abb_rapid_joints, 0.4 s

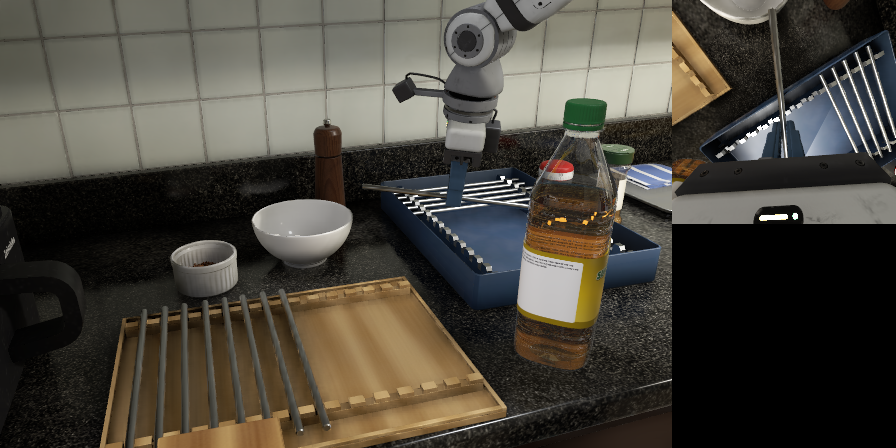R joints -33 39 88 -7 44 -25, 600 329 1012, 17 1 -98, 87 -47 15, 7. Torso joints 569. Base. Camera -90 693 1294, 89 -24 -39, -28 -96 -3
MoveAbsJ [-33.0,38.9,88.5,-6.8,44.0,-24.7], vmax, fine, tool0;
g_MoveTo 7.1;
Set_torso [569.3];
Set_base [0.0,0.0,0.0];

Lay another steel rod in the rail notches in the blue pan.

MoveAbsJ [-23.1,39.8,88.4,-9.0,39.0,-55.4], vmax, fine, tool0;
g_MoveTo 0.1;
